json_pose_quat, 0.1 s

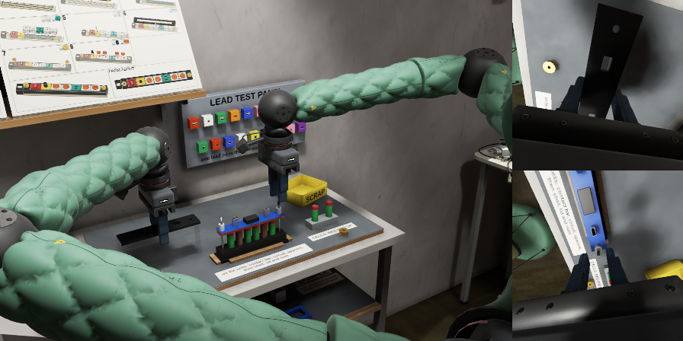R 732 -95 143, 0 0 -100, 98 -18 0, 27. L 834 173 95, 0 0 -100, 98 -19 0, 41. Camera -70 626 656, 71 -58 -39, -64 -77 -3
{"right": {"position": [0.732, -0.095, 0.143], "rotation": [0.002, -0.769, -0.639, 0.000], "gripper": 0.027}, "left": {"position": [0.834, 0.173, 0.095], "rotation": [0.002, 0.770, 0.638, 0.000], "gripper": 0.041}}

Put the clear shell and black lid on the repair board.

{"right": {"position": [0.733, -0.095, 0.143]}, "left": {"position": [0.834, 0.172, 0.090], "rotation": [0.001, 0.770, 0.638, 0.000], "gripper": 0.037}}
